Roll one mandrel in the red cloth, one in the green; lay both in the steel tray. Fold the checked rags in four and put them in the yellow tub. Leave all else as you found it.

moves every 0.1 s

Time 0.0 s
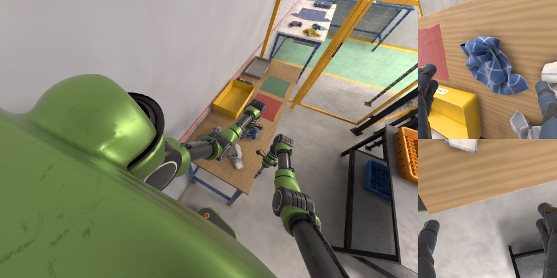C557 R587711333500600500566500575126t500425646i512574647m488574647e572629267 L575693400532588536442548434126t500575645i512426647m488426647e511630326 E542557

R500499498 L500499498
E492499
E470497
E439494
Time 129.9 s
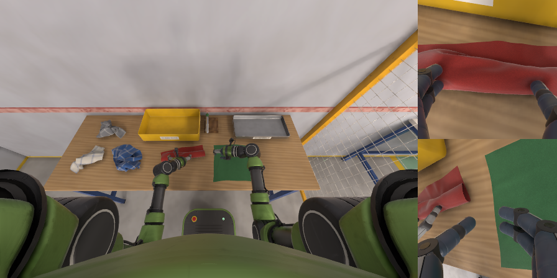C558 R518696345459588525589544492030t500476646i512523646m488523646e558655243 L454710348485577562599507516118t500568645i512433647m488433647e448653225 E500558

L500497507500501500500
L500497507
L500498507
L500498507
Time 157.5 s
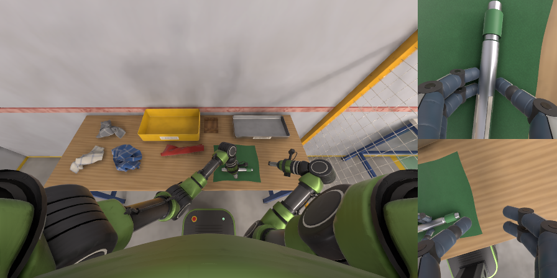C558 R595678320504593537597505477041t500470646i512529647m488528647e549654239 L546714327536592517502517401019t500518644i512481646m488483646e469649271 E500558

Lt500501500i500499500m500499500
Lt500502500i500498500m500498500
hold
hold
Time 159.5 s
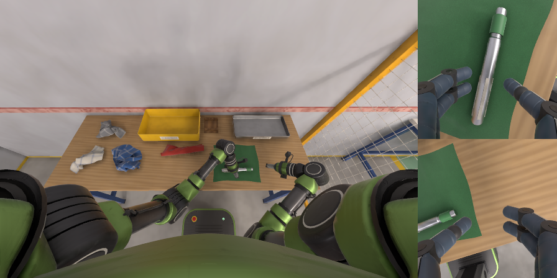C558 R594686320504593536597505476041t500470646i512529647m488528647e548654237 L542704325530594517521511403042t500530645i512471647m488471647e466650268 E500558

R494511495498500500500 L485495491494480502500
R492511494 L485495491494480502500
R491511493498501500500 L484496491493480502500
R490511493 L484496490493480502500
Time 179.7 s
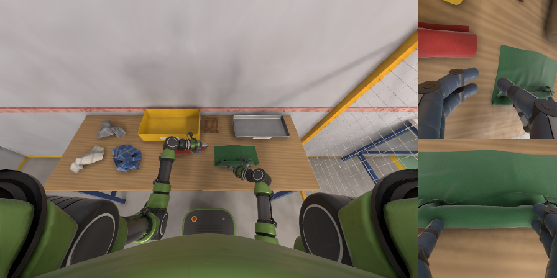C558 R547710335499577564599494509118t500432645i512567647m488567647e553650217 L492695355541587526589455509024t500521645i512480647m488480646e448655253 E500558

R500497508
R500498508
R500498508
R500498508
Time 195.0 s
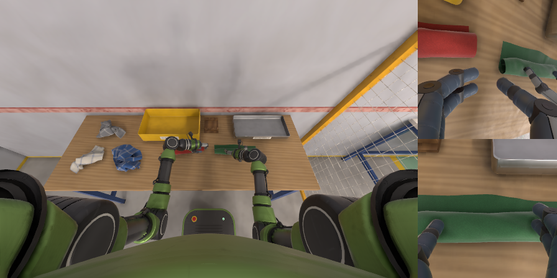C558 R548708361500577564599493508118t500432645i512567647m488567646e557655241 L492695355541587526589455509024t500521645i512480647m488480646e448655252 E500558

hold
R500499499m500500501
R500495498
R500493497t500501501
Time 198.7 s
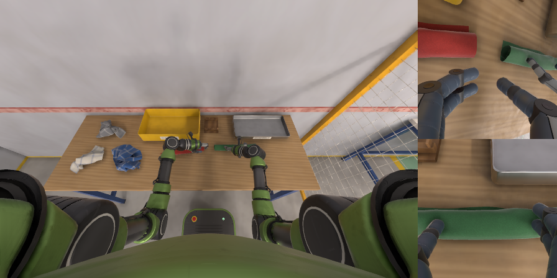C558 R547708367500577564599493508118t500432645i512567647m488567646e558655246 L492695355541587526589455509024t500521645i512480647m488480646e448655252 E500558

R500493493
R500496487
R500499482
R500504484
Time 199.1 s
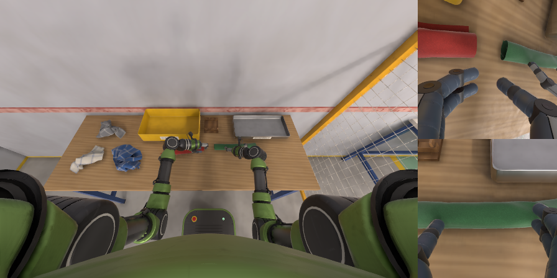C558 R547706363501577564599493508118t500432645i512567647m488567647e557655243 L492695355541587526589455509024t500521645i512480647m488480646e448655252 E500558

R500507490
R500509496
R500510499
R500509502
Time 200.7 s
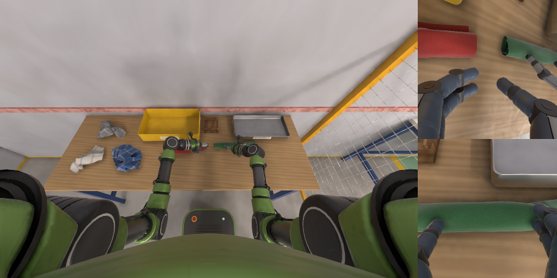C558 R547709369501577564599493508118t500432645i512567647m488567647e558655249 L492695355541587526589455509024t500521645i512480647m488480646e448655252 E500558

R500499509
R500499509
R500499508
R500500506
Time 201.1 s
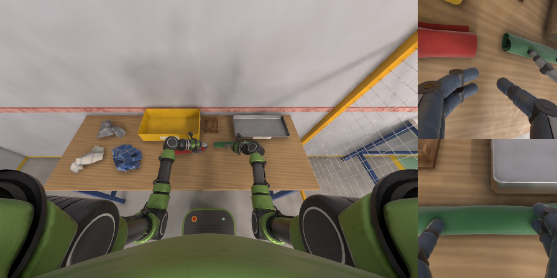C558 R547709372500577564599493508118t500432645i512567647m488567647e558655252 L492695355541587526589455509024t500521645i512480647m488480646e448655252 E500558

hold
Rt500499500
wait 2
Rt500501501
hold
R500498499t500501500
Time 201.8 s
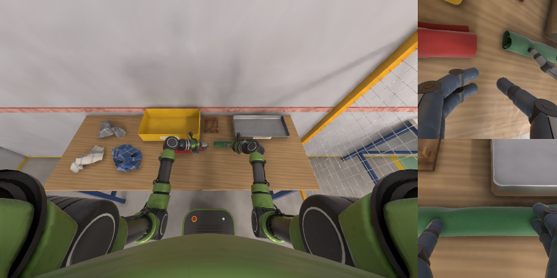C558 R547708373500577564599493508119t500431646i512567647m488567647e558655253 L492695355541587526589455509024t500521645i512480647m488480646e448655253 E500558

R500494499t500501500
R500489499
R500483497
R500478495
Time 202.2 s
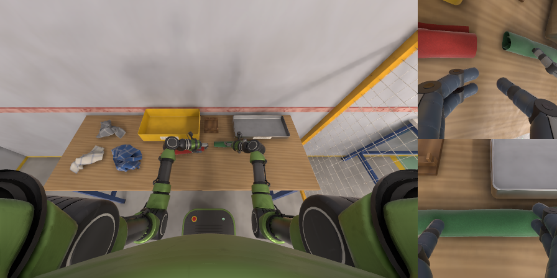C558 R547705373501577564599493507118t500432646i512567647m488567647e558655252 L492695355541587526589455509024t500521645i512480647m488480646e447655252 E500558

R500476493
R500476491
R500478490
R500482490
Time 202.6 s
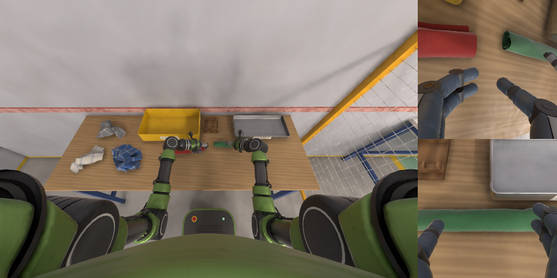C558 R547697370501577564599493508118t500432646i512567647m488567647e558655250 L492695355541587526589455509024t500521645i512480647m488480646e448655252 E500558

R500486491
R500491493
hold
hold
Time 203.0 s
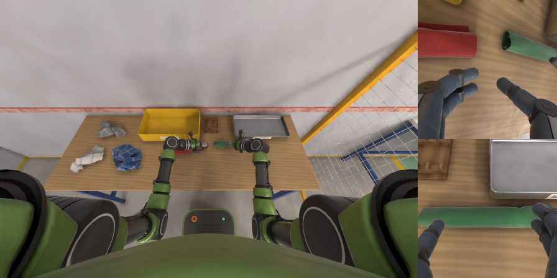C558 R547694368501577564599493508118t500432646i512567647m488567647e558655248 L492695355541587526589455509024t500521645i512480647m488480646e448655252 E500558

hold
L498500499501500501500t500501500i500499500m500499500
L496499500501500502500t500503500i500496500m500496500
L493499500501500503500
L491499501501500503500t500504500i500496500m500496500
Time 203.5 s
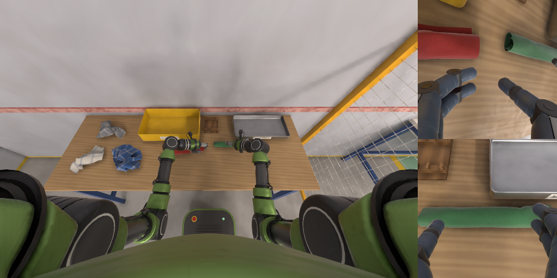C558 R547694368501577564599493508118t500432646i512567647m488567647e558655248 L491695355539588527590457509030t500524645i512477647m488477646e447655252 E500558

L489499502501500504500t500504500i500496500m500496500
L488499503502499505500t500504500i500496500m500496500
L487499503502499505500t500505500i500495500m500495500
L487499502502499505500
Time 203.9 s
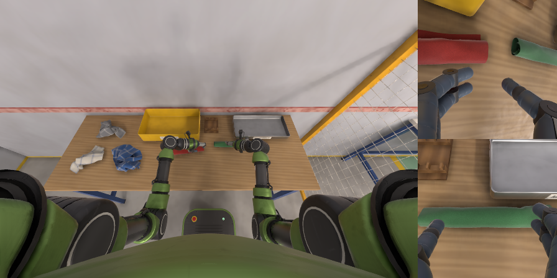C558 R547694368501577564599493508118t500432646i512567647m488567647e558655248 L486695356534589529592462509040t500529646i512472647m488472646e447655252 E500558

L487500502501500505500t500505500i500495500m500495500
L487500502501500505500
L487499503502500505500t500505500i500494500m500494500
L487499502502499506500i500496500m500496500
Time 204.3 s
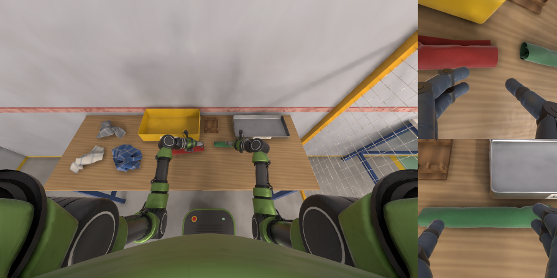C558 R547694368501577564599493508118t500432646i512567647m488567647e558655248 L482695357529591530594467508050t500534646i512467647m488467646e447655253 E500558

L487499502502499506500t500506500i500494500m500494500
L487499502502499505500t500504500i500496500m500496500
L487499502502499505500t500506500i500494500m500494500
L487499502502500505500t500504500i500496500m500496500
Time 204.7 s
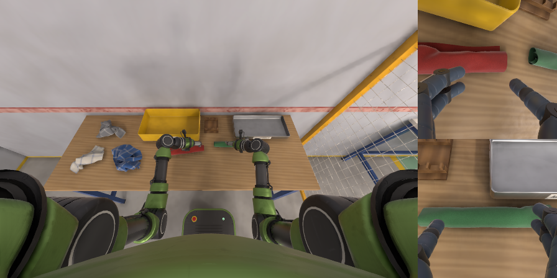C558 R547694368501577564599493508118t500432646i512567647m488567647e558655248 L477695358523592533596473509059t500539646i512463647m488463646e447655252 E500558

L487500502501500505500t500506500i500494500m500494500
L487500502501500505500t500504500i500496500m500496500
L487499502501499505500t500506500i500494500m500494500
L487499502502499505500t500504500i500496500m500496500
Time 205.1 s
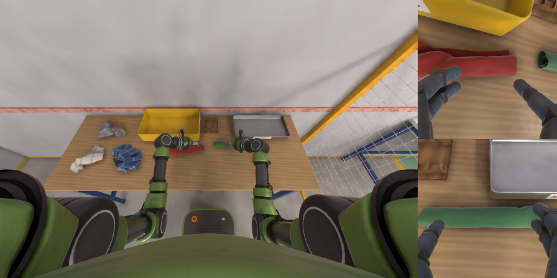C558 R547694368501577564599493508118t500432646i512567647m488567647e558655247 L472695359517593534597479509073t500545646i512456647m488456646e447655253 E500558

L487500502501500505500t500506500i500494500m500494500
L488501502501500504500t500504500i500496500m500496500
L488502502501500504500t500506500i500494500m500494500
L488502502501500504500t500504500
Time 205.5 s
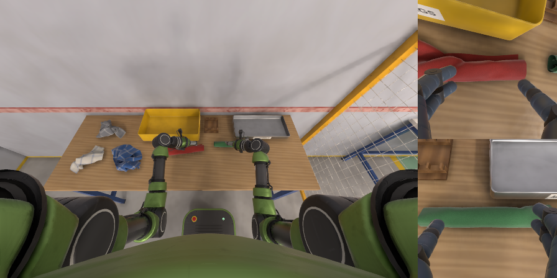C558 R547694368501577564599493508118t500432646i512567647m488567647e558655248 L468695360512593535598484509084t500551646i512450647m488450646e447655253 E500558

L487503502501501504500t500506500i500494500m500494500
L487503502501501504500t500504500
L487504502501500504500t500506500i500494500m500494500
L488504502501500504500t500504500
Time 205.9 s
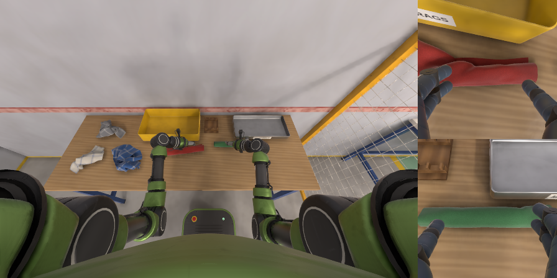C558 R547694368501577564599493508118t500432646i512567647m488567647e558655248 L463697361508593536599488508096t500557646i512444647m488444647e447655254 E500558

L488505501501500504500t500506500i500494500m500494500
L488505501501500504500
L488505501501500504500t500506500i500494500m500494500
L488505502
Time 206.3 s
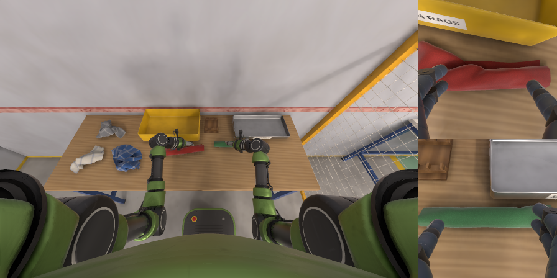C558 R547694368501577564599493508118t500432646i512567647m488567647e558655248 L459699362504593537599493508108t500563646i512438647m488438647e446655254 E500558

L489505502500500503500t500505500i500495500m500495500
L490505501500500503500t500504500i500496500m500495500
L492504500500500503500
L494503500501501503500
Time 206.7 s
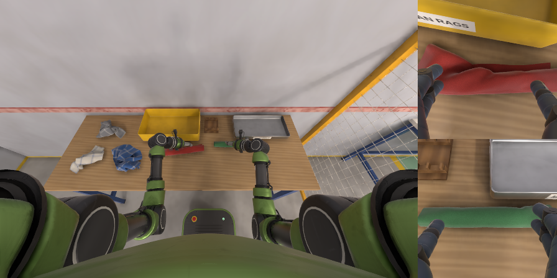C558 R547694368501577564599493508118t500432646i512567647m488567647e558655247 L456701363501593537600496507118t500568646i512433647m488433647e446654255 E500558

R500499499
hold
L499500499500500500500
hold
hold
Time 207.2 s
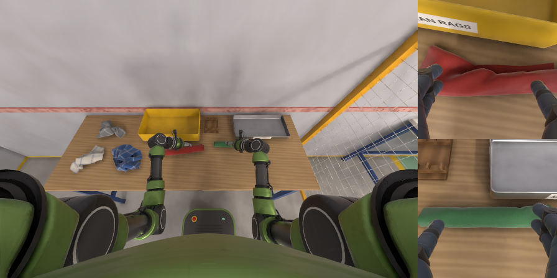C558 R547694368501577564599493508118t500432646i512567647m488567647e558655248 L455701363500593538600497507119t500568646i512433647m488432647e446654255 E500558

hold
L501501501
L502503503500499501500
L503506505500499503500
L503509506500500504500
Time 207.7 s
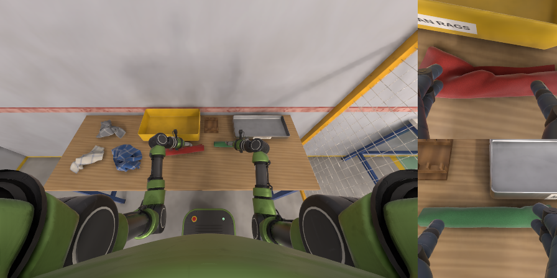C558 R547694368501577564599493508118t500432646i512567647m488567647e558655248 L455702364499593537600498507119t500568646i512433647m488432647e446654256 E500558

L502512506500500504500
L502513506500500504500
L501513504
L501513501500500502500
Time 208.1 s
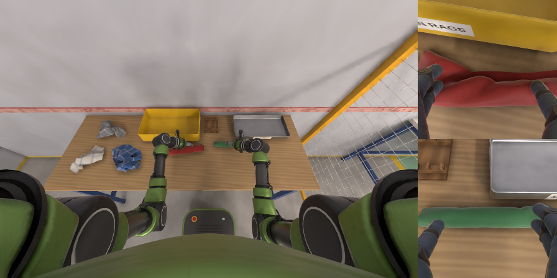C558 R547694368501577564599493508118t500432646i512567647m488567647e558655247 L456707367495593537600503507119t500568646i512433647m488432647e446654258 E500558

L500511499
L500509498
L500507495
L500507491
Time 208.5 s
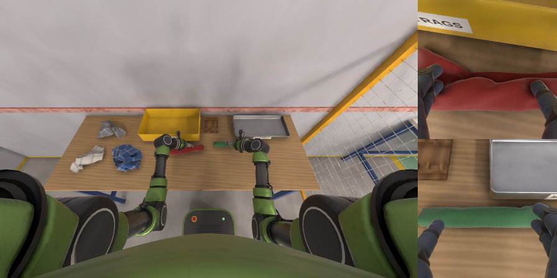C558 R547694368501577564599493508118t500432646i512567647m488567647e558655248 L456710366494593537600504507119t500569646i512433647m488432647e446654258 E500558

L500503490m500501500
L500500489
L500498490t500499500
L501498490
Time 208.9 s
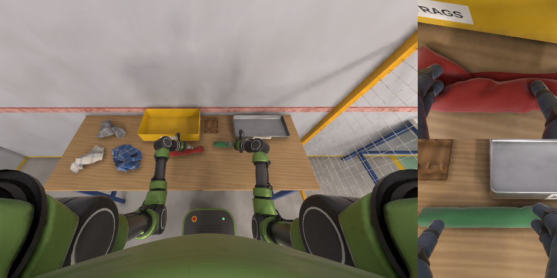C558 R547694368501577564599493508118t500432646i512567647m488567647e558655247 L456711363494593537600504507118t500568646i512433647m488433647e447654255 E500558

L501497490
L501497490
L501498490
L500498490
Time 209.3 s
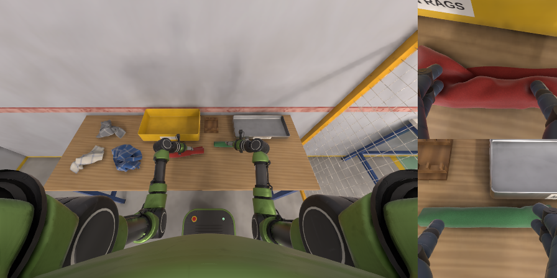C558 R547694368501577564599493508118t500432646i512567647m488567647e558655248 L456709361494593537600504507118t500568645i512433647m488433646e447655252 E500558

L500499490
L500499490
L501499490
L501499489
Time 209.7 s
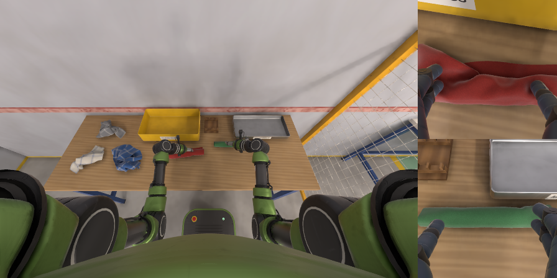C558 R547694368501577564599493508118t500432646i512567647m488567647e558655248 L456709358494593537600504507118t500568645i512433647m488433646e447655249 E500558

L501500489
L500501489
hold
L500502495499499500500
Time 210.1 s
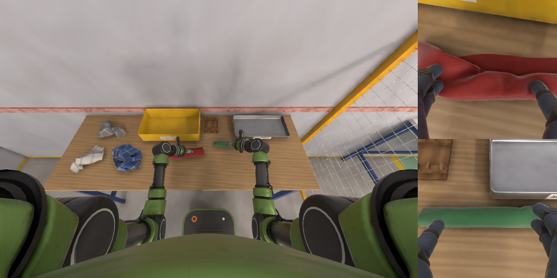C558 R547694368501577564599493508118t500432646i512567647m488567647e558655248 L457708355494592538600504507118t500568645i512433647m488433646e447655246 E500558

hold
Lm500501501
hold
hold
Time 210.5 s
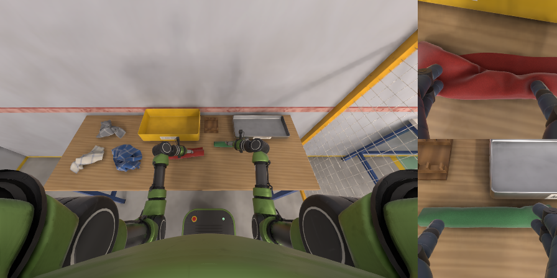C558 R547694368501577564599493508118t500432646i512567647m488567647e558655248 L457708355493593537600504508118t500568645i512433647m488433647e447655246 E500558

L500498498
L500495499
L500492501
L499492506
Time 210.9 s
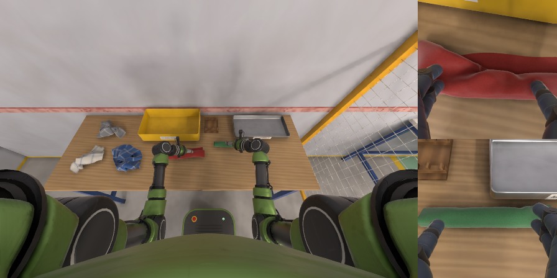C558 R547694368501577564599493508118t500432646i512567647m488567647e558655248 L457707355493593536600504508118t500568646i512433647m488434647e447655246 E500558

L499494512
L499498517
L500502515500501500500
L500507509
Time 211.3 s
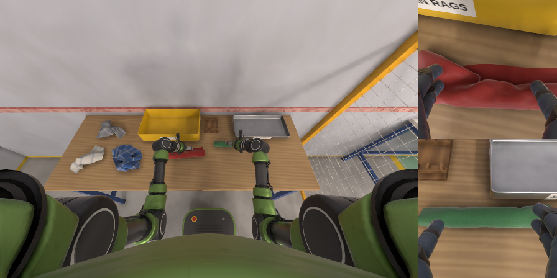C558 R547694368501577564599493508118t500432646i512567647m488567647e558655248 L457707360494593536600504508117t500568646i512433647m488434647e447655251 E500558

L500511503
L500512499
L500510495
L500507492
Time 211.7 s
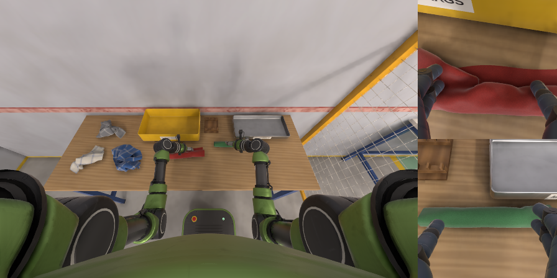C558 R547694368501577564599493508118t500432646i512567647m488567647e558655248 L457710360494593536600504507117t500568646i512433647m488434647e447655252 E500558

L500503490
L500500490m500499499
L500498491
L500497491
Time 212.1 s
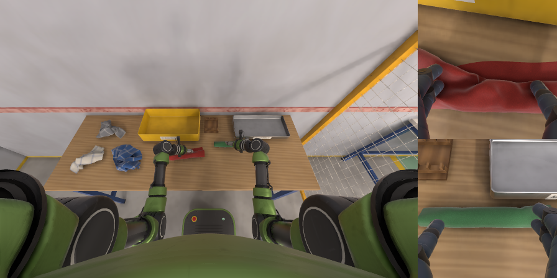C558 R547694368501577564599493508118t500432646i512567647m488567647e558655248 L457711357494593537600504507118t500568646i512433647m488433647e447655249 E500558

L501497491t500501500
L501497490
L501497491
L500497490
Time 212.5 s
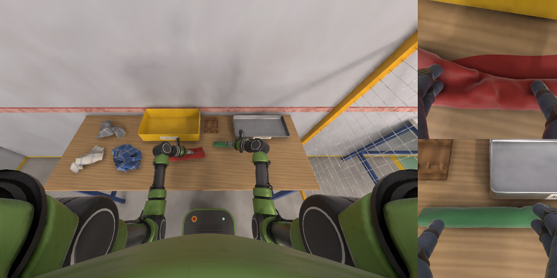C558 R547694368501577564599493508118t500432646i512567647m488567647e558655248 L457710354494593537600504507119t500569645i512433647m488433646e447655246 E500558

L500498490t500499500
L501498490
L501498490m500501500
L501499490
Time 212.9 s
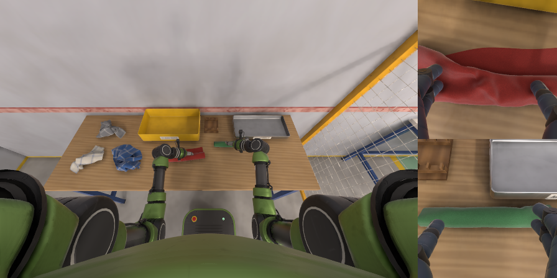C558 R547694368501577564599493508118t500432646i512567647m488567647e558655248 L457709351494593536600504507118t500568645i512433647m488433646e447655243 E500558

L500499490
L500499491
L500499493
hold
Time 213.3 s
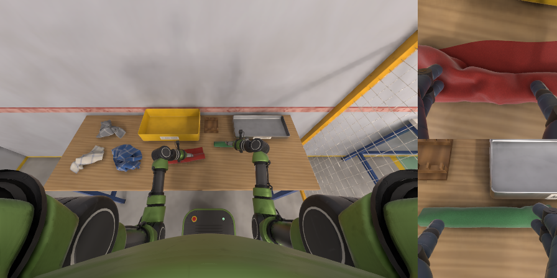C558 R547694368501577564599493508118t500432646i512567647m488567647e558655248 L457709348494593536600504507118t500568645i512433647m488433646e447655240 E500558

hold
hold
hold
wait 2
L500497499
